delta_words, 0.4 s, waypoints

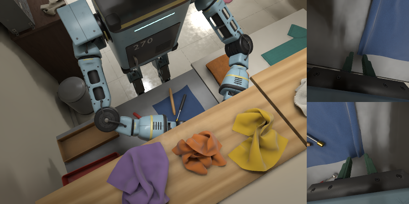R 72 1000 188, -1 100 1, 49 1 -87, 34. L 285 1004 279, 1 100 0, -47 0 88, 25. Base. Camera 1045, -5 93 37, 100 6 0

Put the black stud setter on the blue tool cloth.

R right 16 up 21 away 133 tipnear 3 ccw 27 tipright 2 L right 19 up 33 away 133 tipnear 6 tipleft 6 B500500500
